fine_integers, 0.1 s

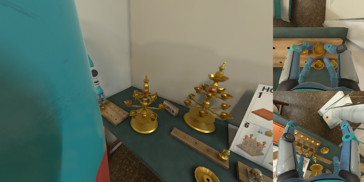R 276 -150 251, 0 0 -100, -8 100 0, 126, tips 0 -73 123, 72 0 123, 0 72 123, -72 0 123. L 152 652 52, 0 0 -100, -90 44 0, 42, tips 0 28 124, 28 0 123, 0 -28 123, -28 0 124. Base. Head 60 28. Camera 121 79 417, 44 76 -47, 87 -50 0
27553,-15008,25142,-1329,31345,-28,12610,0,-7255,12322,7237,0,12328,0,7237,12328,-7237,0,12328,15247,65196,5234,-16640,26644,27,4205,0,2765,12351,2750,0,12319,0,-2779,12333,-2823,0,12368,0,0,0,10482,4922

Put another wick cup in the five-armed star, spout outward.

27567,-15018,25134,-1328,31339,-30,12610,0,-7253,12323,7235,0,12329,0,7235,12329,-7235,0,12329,15298,65204,3720,-16628,26631,39,4250,0,2774,12350,2804,0,12313,0,-2759,12330,-2812,0,12373,-10,1,2,10477,4926
